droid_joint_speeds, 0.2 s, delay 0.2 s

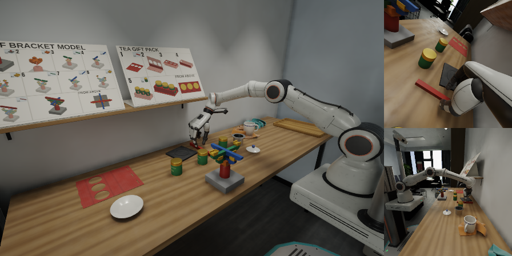R joints -6 61 48 13 88 -125, 756 207 50, -1 0 -100, -5 100 0, 18, tips 22 39 177, 22 95 178, 9 61 105, -14 57 93, -31 56 84. Torso joints 478. Base. Camera -115 841 536, 79 -52 -34, -55 -83 -1

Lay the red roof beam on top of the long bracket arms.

[0.00, 0.04, 0.04, 0.06, -0.10, -0.03, 0.91, 0.001, 0.029, 0.000, 0.001, -0.017, 0.001, 0.000, 0.000, 0.000, 0.000, 0.000, 0.000, 0.000, 0.000, 0.000, 0.000, 0.000, 0.000, 0.00]
